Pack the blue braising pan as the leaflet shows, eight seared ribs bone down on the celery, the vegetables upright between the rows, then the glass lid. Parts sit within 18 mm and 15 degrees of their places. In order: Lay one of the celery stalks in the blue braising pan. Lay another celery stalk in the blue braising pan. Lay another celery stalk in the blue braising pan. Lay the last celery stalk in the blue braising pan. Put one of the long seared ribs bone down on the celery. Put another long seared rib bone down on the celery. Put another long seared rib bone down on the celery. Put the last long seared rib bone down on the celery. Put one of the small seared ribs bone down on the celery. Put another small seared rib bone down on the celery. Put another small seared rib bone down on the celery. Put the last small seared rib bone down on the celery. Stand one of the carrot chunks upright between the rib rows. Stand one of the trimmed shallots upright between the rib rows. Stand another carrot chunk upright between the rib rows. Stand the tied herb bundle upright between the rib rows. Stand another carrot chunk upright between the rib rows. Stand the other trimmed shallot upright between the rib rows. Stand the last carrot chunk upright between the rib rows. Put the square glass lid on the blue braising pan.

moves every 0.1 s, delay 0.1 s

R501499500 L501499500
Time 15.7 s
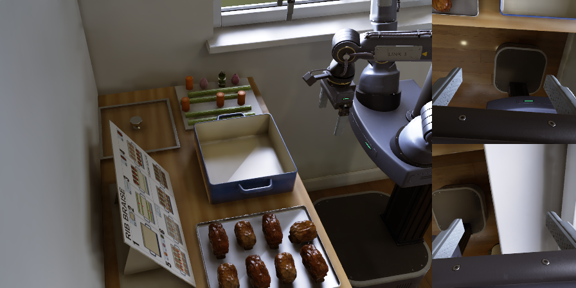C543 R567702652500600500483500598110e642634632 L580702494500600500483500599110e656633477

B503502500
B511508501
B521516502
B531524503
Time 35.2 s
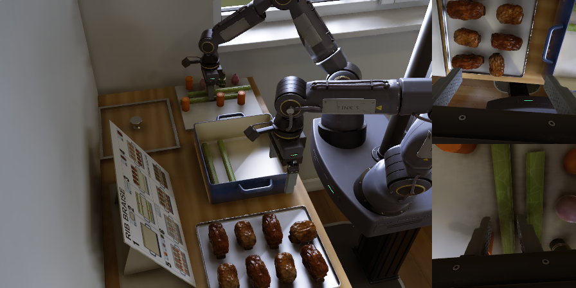C543 R496764600500600500481500598033e556655592 L540702444500600500479500598110e617633429

R501508500
R501502499500500500500
hold
hold
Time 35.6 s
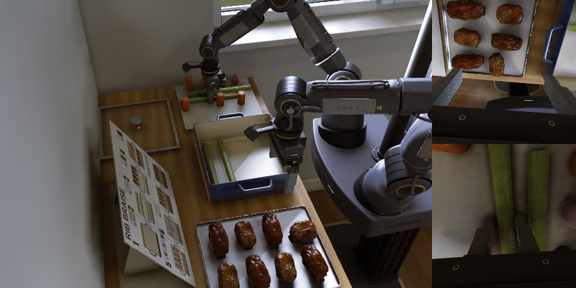C543 R496766601500600500482500598021e555656592 L541702444500600500479500598110e617633429

hold
R501498500
R501489500
R501477500
R501460499
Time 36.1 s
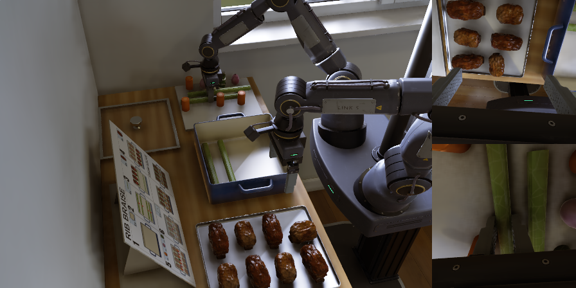C543 R496763601500600500482500598019e557654591 L540702444500600500479500598110e617633429

R502448497500498500500
R508443488499489500500
R515450475497479499500
R525469459497473498500
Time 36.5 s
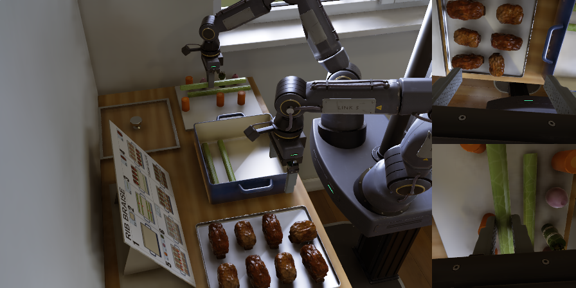C543 R498742597500600499471501596019e568645589 L541702444500600500479500598110e617633429

R532489446497471498500
R536498440496468497500
R536500441496467497500
R537500441497466496500
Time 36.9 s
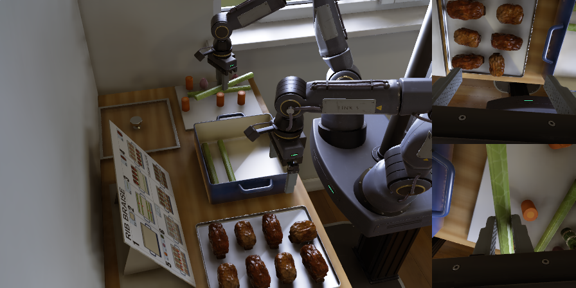C543 R511737575505600495433507574019e577639585 L541702444500600500479500598110e617633429

R537499441497465496500
R537499442497465495500
R538500441498466495500
R537500441499468496500
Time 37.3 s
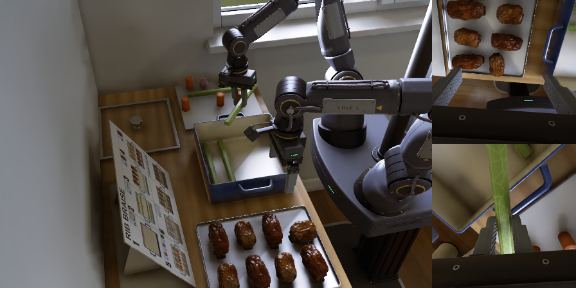C543 R526737550513599496406514531019e577638582 L541702444500600500479500598110e617633429

R536500442499470496500
R534503445499474496500e476505486
R531507451500480497500e473507484
R524508463500487498500e478507484
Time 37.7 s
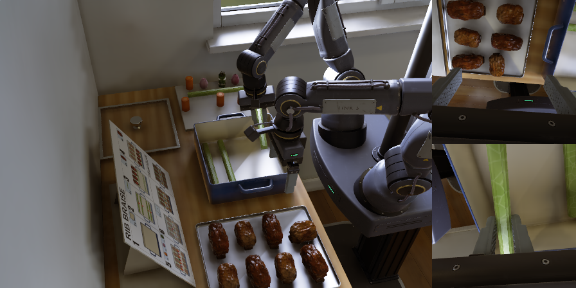C543 R541738525519598502402519490019e568639576 L541702444500600500479500598110e617633429

R515507476499492499500e486505487
R507504489
R503501497
hold
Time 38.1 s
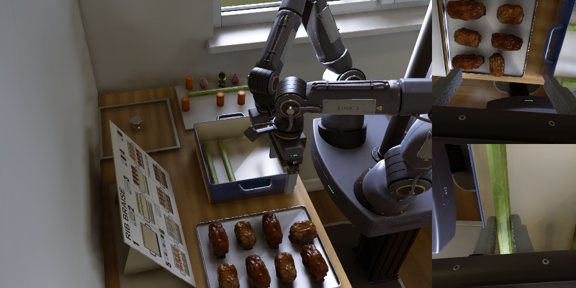C543 R546741517520598504404520480019e565641573 L541702444500600500479500598110e617633429

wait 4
R500500501
hold
hold
R501499500
hold
R502504500
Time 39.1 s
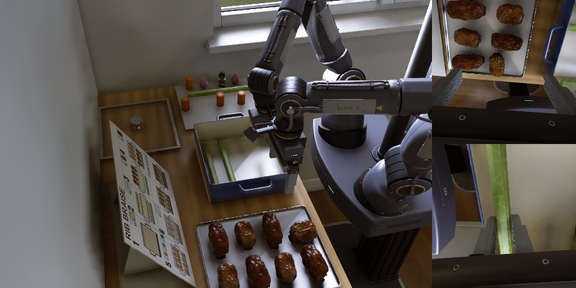C543 R546741517520598504404520480019e565641573 L541702444500600500479500598110e617633429

R502513501
R503524501
R504535501500500499500
R505540501
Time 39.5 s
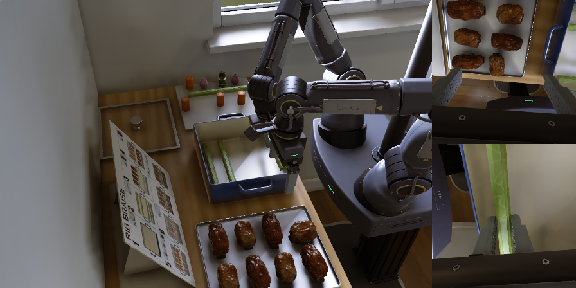C543 R547751517521598504404521480019e559644570 L541702444500600500479500598110e617633429

R504540501
R505534501
R503525500500500501500
R502514501500500501510
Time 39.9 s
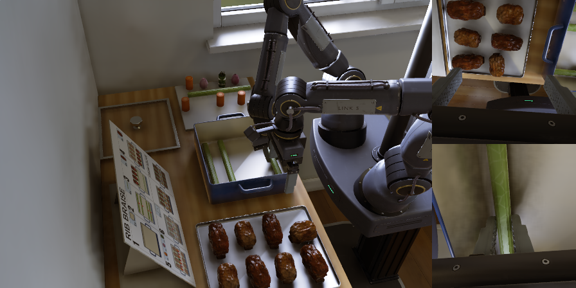C543 R548766517521598504404521480019e550650565 L541702444500600500479500598110e617633429

R502505501500500500508
R501500501500500500500
R501499500
hold
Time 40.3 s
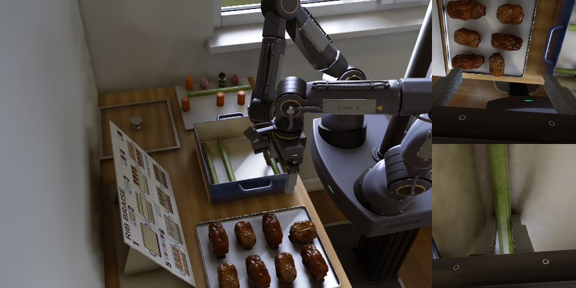C543 R548767517521598504404521480028e549650564 L541702444500600500479500598110e617633429

hold
R500495500
R499485500
R498470500500501501500
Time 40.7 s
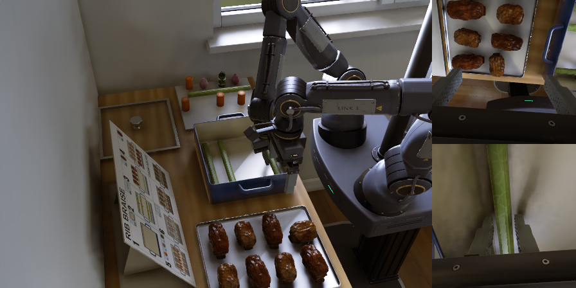C543 R548764517521598504404521480027e551649565 L540702443500600500479500598110e617633429

R497454499500503501500
R494444503500508501500
R490440510500515501500
R484452526500521502511
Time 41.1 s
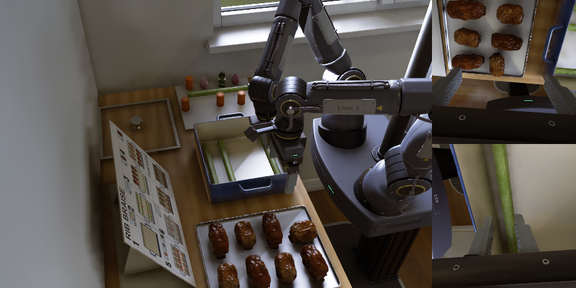C543 R545742519519598502402519492027e566640573 L541702443500600500479500598110e617633429

R478475545500524503500
R473493559500527503500
R472500563501527503500
R472500563502528504500
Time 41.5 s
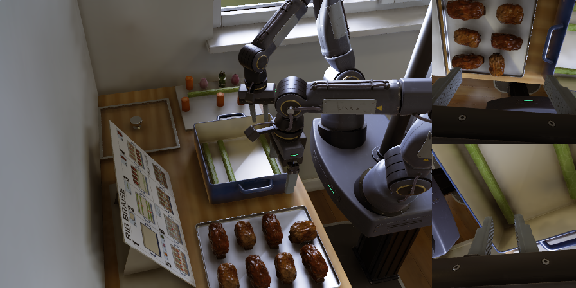C543 R533736544513599495407514534038e580637582 L541702444500600500479500598110e617633429

R472500564502529504500
R472499563502530504500
R472500563503530503500
R472500563504529503500
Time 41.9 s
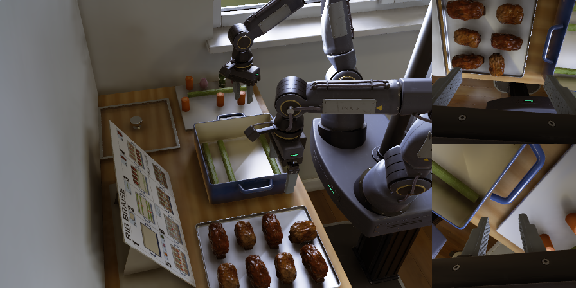C543 R522736568507600494426509567038e584637585 L541702444500600500479500598110e617633429

R472500563504528503500
R473501564503527502500
R473503563503525502500
R475511559504522502500
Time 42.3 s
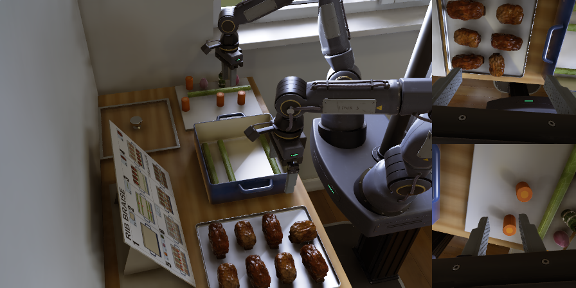C543 R510737595502600496458504591038e577640588 L541702444500600500479500598110e617633429

R479523549503519501500
R484529538502515501500
R490525525502509501500
R495515512502504501500
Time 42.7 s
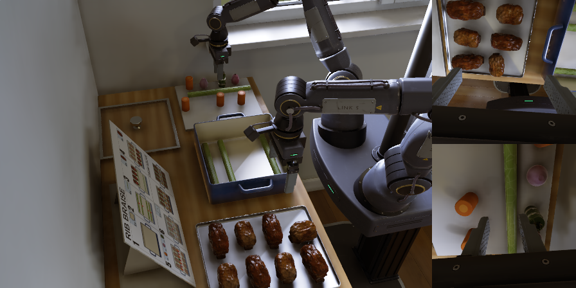C543 R503747612501600499478501598038e567647592 L540702444500600500479500598110e617633429

R499506504
R500501500
hold
hold
hold
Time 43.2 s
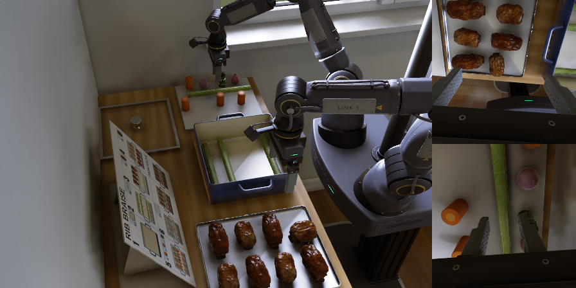C543 R502749613500600500480500598038e566648593 L541702444500600500479500598110e617633429

hold
R502499498
hold
hold
hold
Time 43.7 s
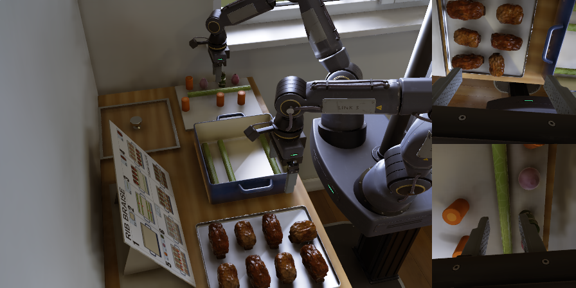C543 R503749613500600500479500598038e566648593 L541702444500600500479500598110e617633429

R501507499e498504505
R501517499
R501529499
R501534499
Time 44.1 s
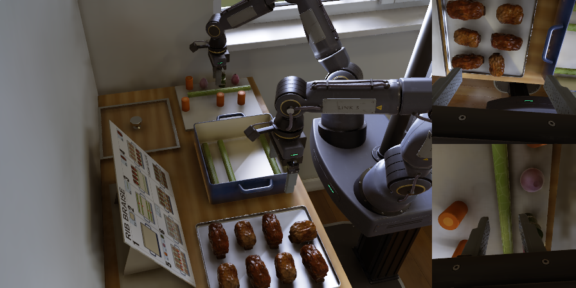C543 R503758613500600500479500598038e563651595 L541702444500600500479500598110e617633429

R501531500
R501520500500501500477
R501510499
R501502499500500501500
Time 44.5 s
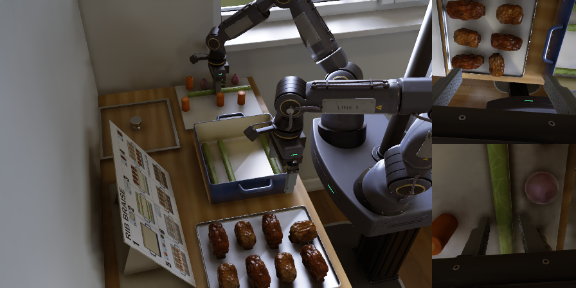C543 R503766613501600500480500598038e559655596 L540702444500600500479500598110e617633429

hold
hold
hold
hold
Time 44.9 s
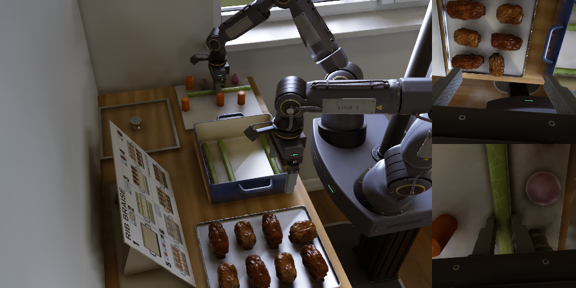C543 R503766613500600500480500598020e559655596 L541702444500600500479500598110e617633429

hold
R501498500500500500495
R501490500
R501479500
R501463499
R502451497500499500500
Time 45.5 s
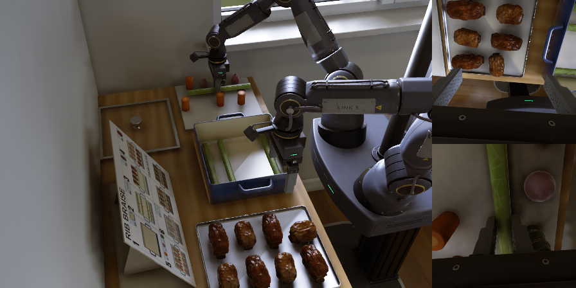C543 R503760613500600500480500598019e563652595 L540702444500600500479500598110e617633429

R504444490500492500500
R508447480500484499500
R515466463500478499500
R521488448500475500500
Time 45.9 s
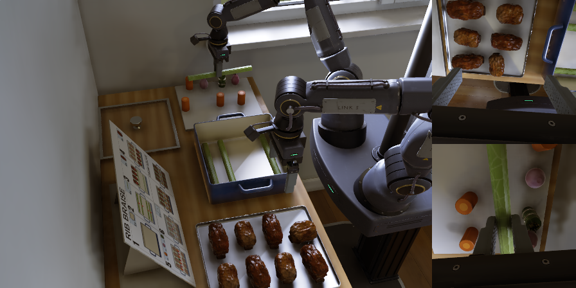C543 R505738607500600500465500594019e574643590 L541702444500600500479500598110e617633429

R524497439500473500500
R524498437500472500500
R524499438499470500500
R524499439499469499500
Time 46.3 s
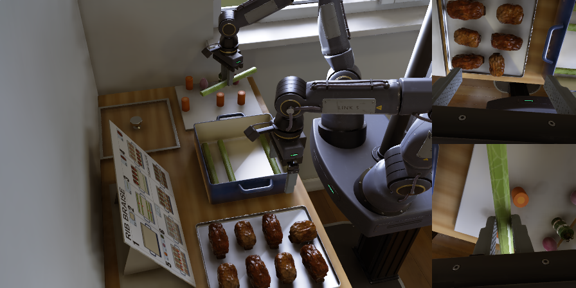C543 R514737581500600501431499572019e582637586 L541702444500600500479500598110e617633429

R524499440500469499500
R523500440500470500500
R524500438499470500500
R524499438499471500500
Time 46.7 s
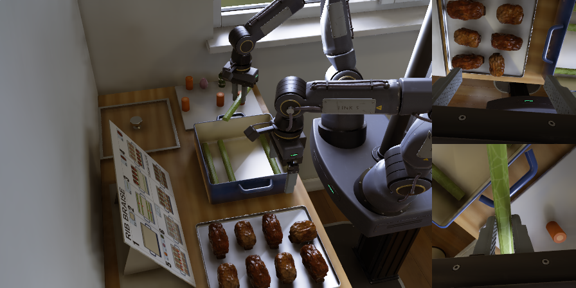C543 R524737555500600501406500534019e583636583 L541702444500600500479500598110e617633429

R524499439500472500500
R523501440500475500500
R523504443499479499500
R520507449499483499500
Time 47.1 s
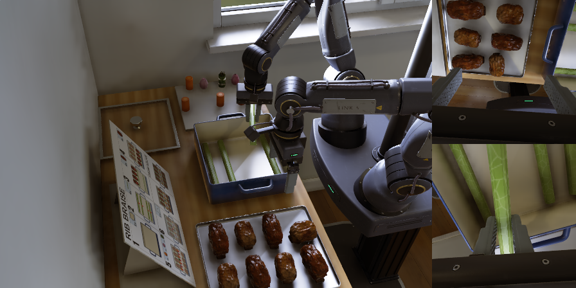C543 R533738530500600501400500495019e576637578 L541702444500600500479500598110e617633429

R515508462499488500500
R510507475499493500500
R505504489
R502501497
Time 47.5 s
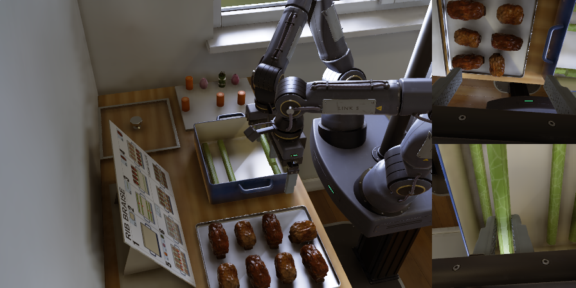C543 R539741515500600500402500480019e569638572 L541702443500600500479500598110e617633429

R501500500500500500500
hold
R500501501
R501508502
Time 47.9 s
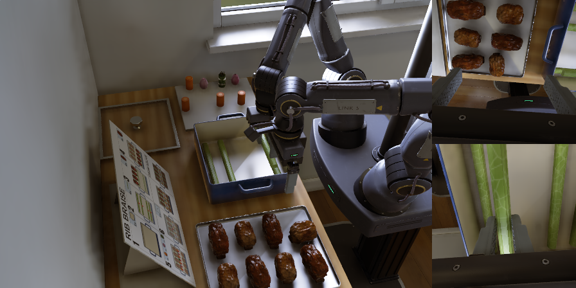C543 R539742515501600500402500480019e569639572 L541702443500600500479500598110e617633429

R501517502e488506498
R501530501500500501500e479510493
R501538501
R501540500
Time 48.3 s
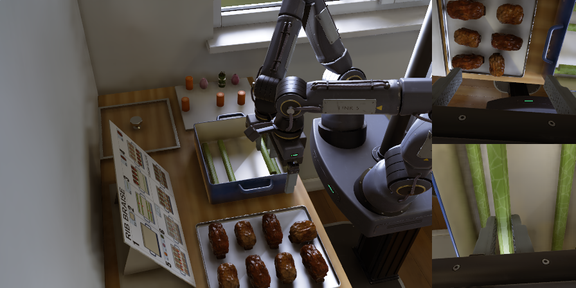C543 R538753515500600500402500480019e561642569 L541702444500600500479500598110e617633429

R502538500
R501528500
R501519501500500500510
R501509501500500500508
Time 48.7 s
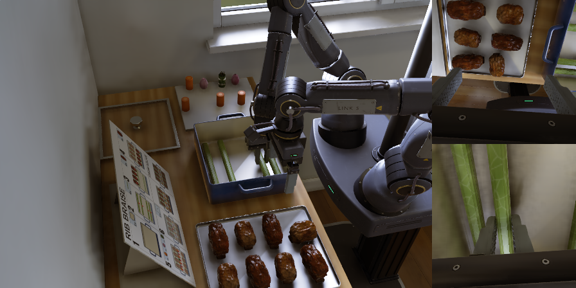C543 R539767515500600500402500480019e552647563 L541702443500600500479500598110e617633429

hold
hold
R501498500 L500501500500501500460
R501490500 L495507499500504500460
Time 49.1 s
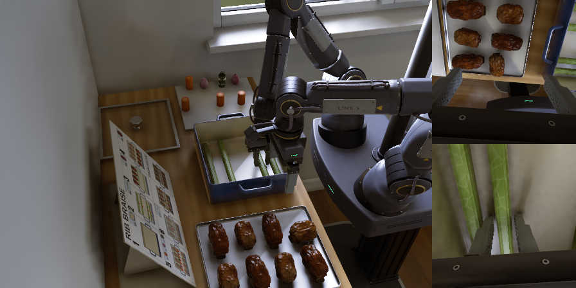C543 R539767515500600500402500480027e552648563 L540702443500600500480500598110e617633429

R501479500 L488515499500509500460
R500463501 L480527498500519500500
R500450502 L473536496500529500464
R498442507 L471539495500535501500
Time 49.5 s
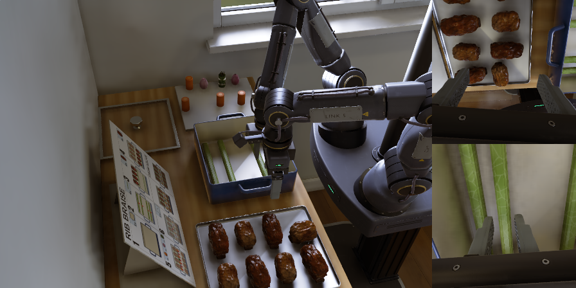C543 R538750516500600500402500480027e561642569 L530715442501600500513500599069e607635429

R495442515500500500518 L470539496500539501500
R487461533 L472536496500540501500
R479482551 L472536496500540501500
R474495561 L472536496500540501500
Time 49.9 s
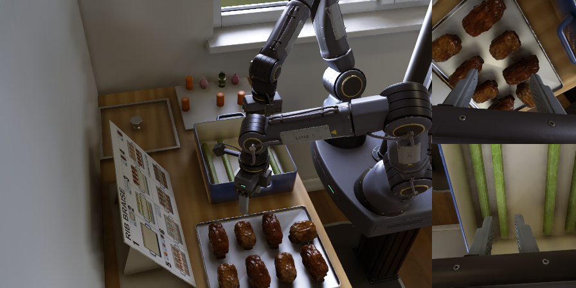C543 R533736528500600500402500480034e577637579 L520729440501600500560499580069e591642427

R474499563 L471538496500540501500
R475500562 L471538496500537501500
R476500561 L472538496500532501500
R475499562 L476531496500524501500
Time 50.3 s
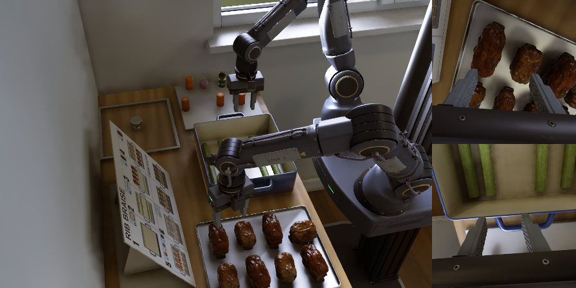C543 R522736555500600499402500480045e583637585 L507746439501600500593499538069e576653424

R475500563 L484522497500515501500
R475504562 L492510499
R476511559
R480524548 L501499500499500500500
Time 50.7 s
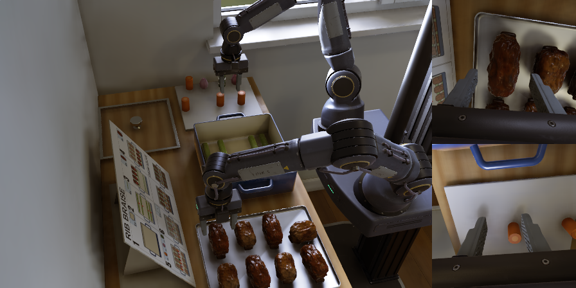C543 R510739584500600499402500480045e579640589 L502752438500600500597500525069e571658423

R485535537
R490533525 L501499500500500500500
R494522514
R498511506
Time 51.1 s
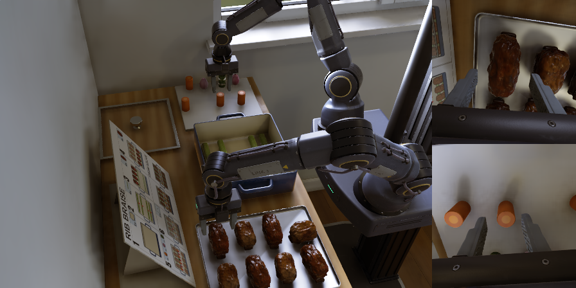C543 R506751593501600500402500480045e570646593 L502752438500600500597500525069e571658424

hold
hold
hold
hold
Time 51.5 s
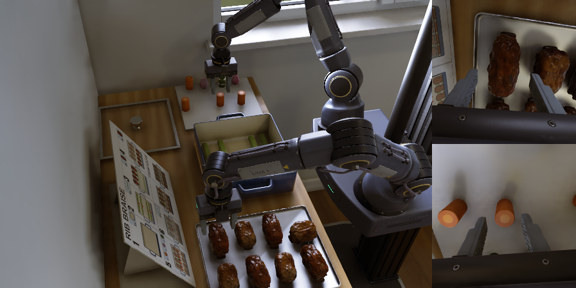C543 R506752594500600500402500480045e570646593 L502752438500600500597500525069e571658423

hold
L502499499
hold
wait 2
L501508500500502500500
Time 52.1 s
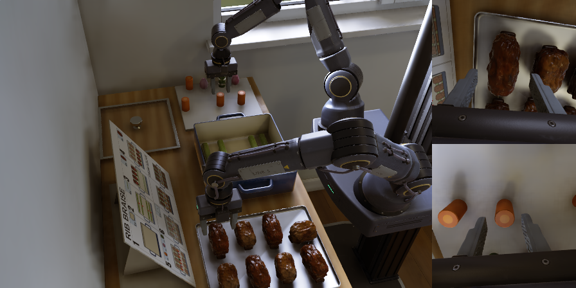C543 R506752593500600500402500480045e570646593 L502752438500600500597500525069e571658423

L501517501500505500500
L502522500
L501519500500502501471
L501511499
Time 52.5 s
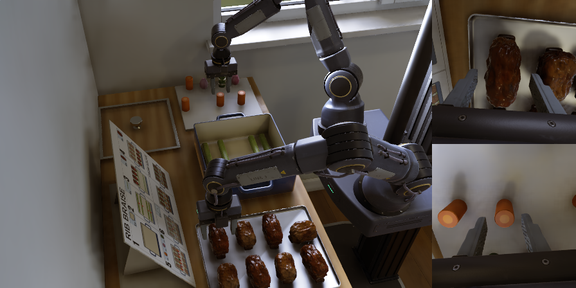C543 R506752593500600500402500480045e570646593 L502761439500600500598500520069e568661423

hold
hold
hold
hold
